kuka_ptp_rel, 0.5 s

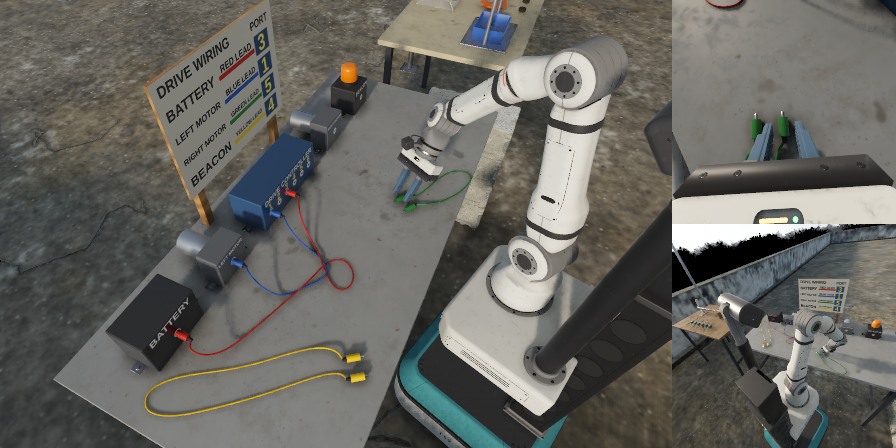R joints 15 8 132 41 51 -122, 430 17 25, 10 50 -86, 98 -21 0, 30. Torso joints 311. Base. Camera 13 724 852, 44 -47 -77, -74 -68 -1

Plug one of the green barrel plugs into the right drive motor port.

PTP_REL {A1 -0.54, A2 0.59, A3 0.19, A4 0.30, A5 -0.80, A6 -0.05}
